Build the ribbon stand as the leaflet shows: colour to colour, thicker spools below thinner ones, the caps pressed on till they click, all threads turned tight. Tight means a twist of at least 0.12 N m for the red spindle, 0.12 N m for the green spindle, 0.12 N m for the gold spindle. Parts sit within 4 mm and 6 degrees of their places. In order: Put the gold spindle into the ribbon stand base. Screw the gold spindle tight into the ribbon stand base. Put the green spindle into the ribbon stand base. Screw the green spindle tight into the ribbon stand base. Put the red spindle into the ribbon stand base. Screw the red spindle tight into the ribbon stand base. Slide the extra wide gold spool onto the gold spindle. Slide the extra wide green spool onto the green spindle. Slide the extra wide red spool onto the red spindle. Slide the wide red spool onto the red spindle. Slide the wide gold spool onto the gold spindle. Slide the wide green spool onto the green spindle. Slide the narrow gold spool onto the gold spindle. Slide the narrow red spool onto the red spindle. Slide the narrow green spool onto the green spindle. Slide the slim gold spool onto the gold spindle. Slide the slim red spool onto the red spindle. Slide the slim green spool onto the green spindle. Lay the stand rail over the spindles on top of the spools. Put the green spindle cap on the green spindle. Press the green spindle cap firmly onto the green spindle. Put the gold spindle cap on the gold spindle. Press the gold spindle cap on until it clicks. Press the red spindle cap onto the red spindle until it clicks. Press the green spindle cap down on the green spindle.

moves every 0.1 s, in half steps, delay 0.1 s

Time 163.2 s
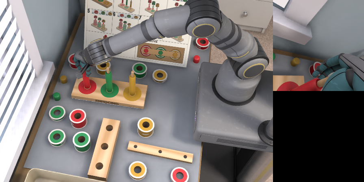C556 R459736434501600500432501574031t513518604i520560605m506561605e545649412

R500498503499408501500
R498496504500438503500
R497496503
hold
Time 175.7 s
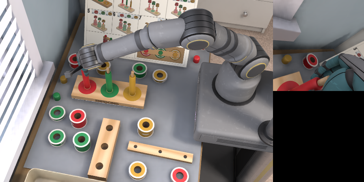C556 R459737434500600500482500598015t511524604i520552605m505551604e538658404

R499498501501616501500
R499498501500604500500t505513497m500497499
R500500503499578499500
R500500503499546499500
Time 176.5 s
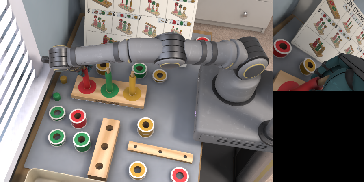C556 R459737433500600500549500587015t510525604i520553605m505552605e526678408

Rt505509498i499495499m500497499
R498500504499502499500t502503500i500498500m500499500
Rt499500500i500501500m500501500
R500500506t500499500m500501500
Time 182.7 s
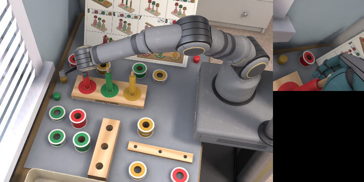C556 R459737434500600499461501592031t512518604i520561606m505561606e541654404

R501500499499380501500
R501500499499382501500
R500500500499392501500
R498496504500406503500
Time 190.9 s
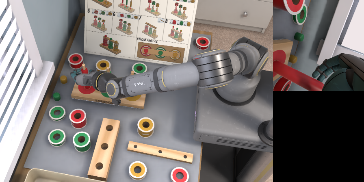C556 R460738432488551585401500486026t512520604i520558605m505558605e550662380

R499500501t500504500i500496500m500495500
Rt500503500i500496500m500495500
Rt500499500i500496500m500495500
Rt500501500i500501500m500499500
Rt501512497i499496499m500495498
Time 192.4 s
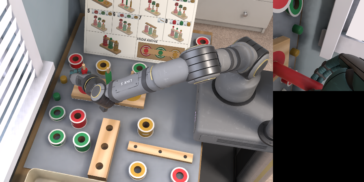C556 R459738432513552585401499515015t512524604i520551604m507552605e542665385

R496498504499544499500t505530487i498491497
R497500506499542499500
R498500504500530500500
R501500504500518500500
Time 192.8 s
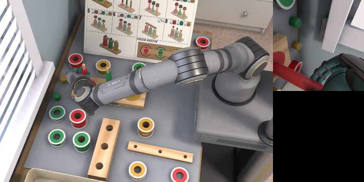C556 R458738432535552578409500541015t511524605i520550604m507552605e535674389

hold
hold
Rt507530487
hold
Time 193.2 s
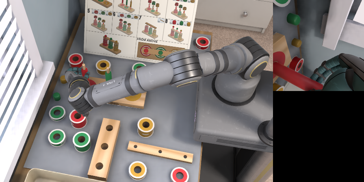C556 R458738432539552576411500545015t511524605i520550604m507552605e534675390

Rt504516495i499495498m498493497
R504500504501502499500t499500500i500499500m500499500
Rt500499500i500501500m500501500
Rt500498500i500502500m501501500
R504500504499496499500t500498500i500502500m500502500
R506500503500484500500t500498500i500502500m500502500
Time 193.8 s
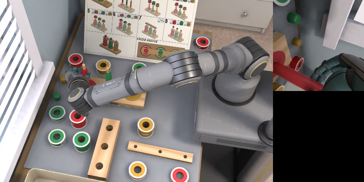C556 R459738433539551576411500546020t511522605i521553604m507555605e534675390

R506498500500470500500t501494500i500508501m500507500
R507498499500458500500t501496500i500509501m499506500
R507498499500454500500i499509500m499504500
R507500499499456499500t501500500i499502500
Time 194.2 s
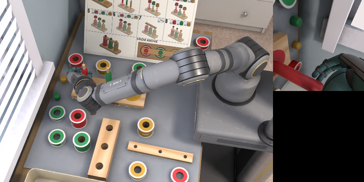C556 R459737433523551583404500527032t512517605i521562605m506561605e539668387

R506502500499466499500i499499500m499500500
hold
hold
hold
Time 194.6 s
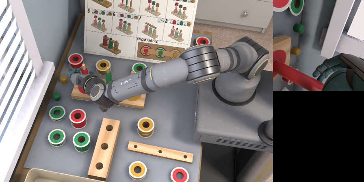C556 R459738432511551585401501513031t512518605i520561605m505561605e543665385

R501498501
hold
Rt500504500i500497500m500498500
R501500501500498500500t500506500i500495500m500496500
R501502501499496501500i500495500m500496500
R500500500t500505500i500495500m500496500
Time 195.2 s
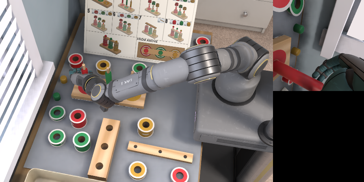C556 R459738432511551585401501512024t512521605i520558605m505558605e543664385

Rt500505500i500495500m500495500
Rt500505500i500495500
Rt500500499i500500499m500498500
Rt501512496i499494498m500496498
Rt503523491i498489496m499491496
Rt504531487i498485495m499487494
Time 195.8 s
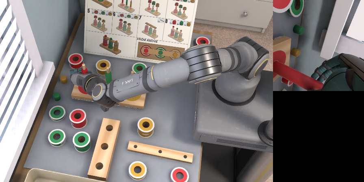C556 R459738432509552585401500511016t513525604i520554605m505554605e544664385

R499498501501502501500t504529487
R496496501501516501500
R493496501501532501500
R493498501500542500500
R493498504500548500500
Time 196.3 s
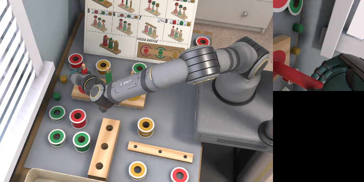C556 R459738432517551584402499521015t513525604i520553605m505553605e540667386

R493498504499548499500
R494498505499548499500
R497498506499534499500
R500498503500520500500
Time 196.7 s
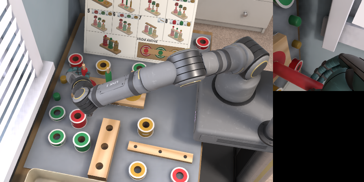C556 R458738432539552576411500545015t511525605i520551604m505553604e534676390

hold
R503496503
Rt507530486i498490496
hold
Rt503516495i499495499m500494498
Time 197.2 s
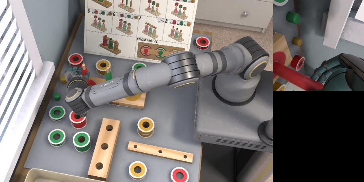C556 R458738432542552574413500550015t511525605i521551604m505553604e533677390

R503498506501504499500t499500500i500500501m500499500
Rt500499500i500501500m500501500
Rt500498500i500501500m500501500
R504500504500496497500i500502500m500502500
R504500502500482500500t500498500i500502500m500502500
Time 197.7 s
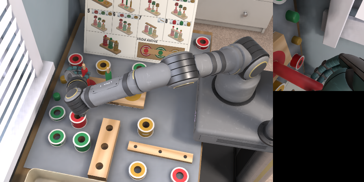C556 R459738433543551574414500551020t511522605i521554605m505555605e533678391

R504500499500466500500t501493499i500507500m500507500
R506498497500452500500t501495499i500509500m500506500
R509498498500448500500t501497500i499506501m500503501
R510500499499450499500t501500500i499501500
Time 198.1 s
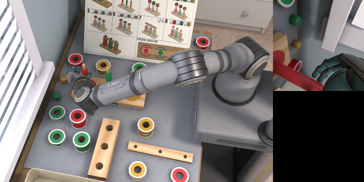C556 R459737433529551581406500533031t512517604i521561605m505561605e537672388

R508502500499462499500
R506502500499476499500
hold
hold
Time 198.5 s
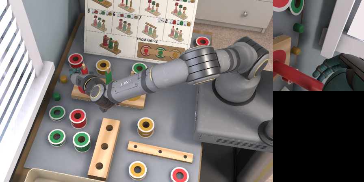C556 R459738432511551585401500512030t512518604i520560605m505560606e543665384

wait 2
R500500503499500501500t500505500i500496500m500494499
hold
R500498503497498503500
Rt500504500i500496500m500495500
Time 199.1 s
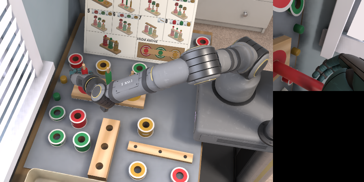C556 R459738432510551585401500512024t512521604i520558605m505556605e543665384

Rt500504500i500496500m500501500
R499498501500500500500m500501500
Rt500498500
Rt501510497i499496499m500494498
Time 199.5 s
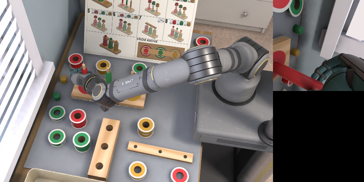C556 R459738432509552585401499511020t512523605i520555605m506556605e544664384

Rt502521493i498491497m499488496
R500498503500502500500t503529488i498487495m499485494
R497498503500516500500
R494498503500530500500
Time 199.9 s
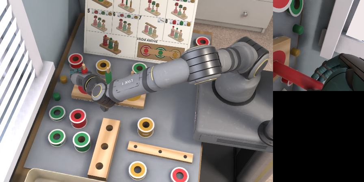C556 R459738432510552585401500512016t513525604i520553605m505553605e544664384

R494498503500542500500i498488496
R493498504500548500500
R494498505500550500500t504528488
R496498504500548500500
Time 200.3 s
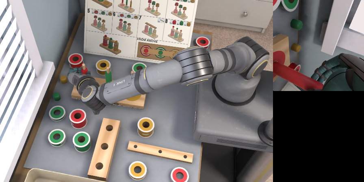C556 R459738432526552582405499531015t512524604i520552604m505552604e539669387

R498498504499534499500
hold
hold
hold
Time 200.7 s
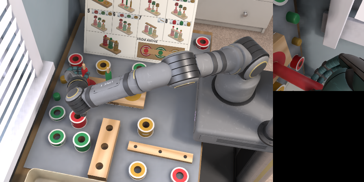C556 R458738432543552574413500550015t511524604i519551604m505552604e533677391

hold
R504498504501504501500t504522492i499493498m499491497
R504498507t501508498i500498499m500497499
R504500507t499498501i500500499m500500499
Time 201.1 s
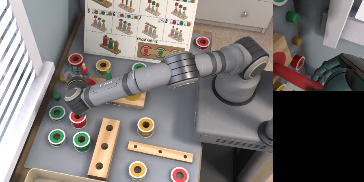C556 R458738432544552574414500551015t512525604i520551604m505554605e532678391

R504500507500500500500t499497500i500501499m500500499
R504500504500488500500t499497500i500501500m500501500
R507498502500472500500t499497499i500502500m500502500
R507498499500458500500t500493499i500506501m500506500
